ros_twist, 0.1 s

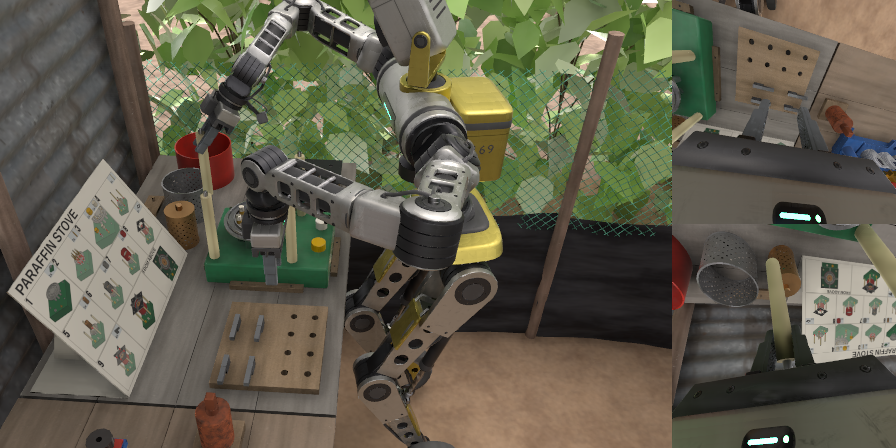R 514 -145 239, 60 11 -79, -19 98 0, 22. L 367 290 226, 0 -1 -100, 17 99 -1, 40. Base. Camera 363 1114 947, -10 -79 -60, -99 13 0

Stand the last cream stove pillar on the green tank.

right_twist: {linear: {x: -0.140, y: 0.001, z: -0.059}, angular: {x: 0.07, y: 0.01, z: 0.09}}
right_gripper: {position: 0.016}
left_twist: {linear: {x: 0.000, y: 0.000, z: 0.000}, angular: {x: 0.00, y: 0.00, z: 0.00}}
left_gripper: {position: 0.040}
cmd_vel: {linear: {x: 0.000, y: 0.000}, angular: {z: 0.00}}
